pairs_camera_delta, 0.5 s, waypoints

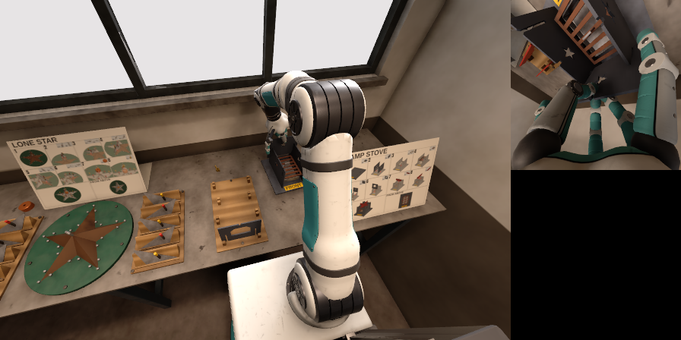R 131 -140 876, 37 49 79, -23 -77 59, 1, tips 0 -7 145, 90 -29 145, 5 7 146, -6 8 143, -89 -29 145. Base. Camera 750, 0 -65 -76

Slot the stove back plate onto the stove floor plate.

position x=+0 y=+11 z=+17 rotation rx=+0.1 ry=-0.1 rz=+0.1 grip=+6 thumb thumb_x=+0 thumb_y=+20 thumb_z=-14 index index_x=+0 index_y=+0 index_z=+0 middle middle_x=-14 middle_y=-20 middle_z=-18 ring ring_x=+10 ring_y=-13 ring_z=-11 little little_x=+0 little_y=+0 little_z=+0 | base forward=+0 left=+0 turn_left=+0.0
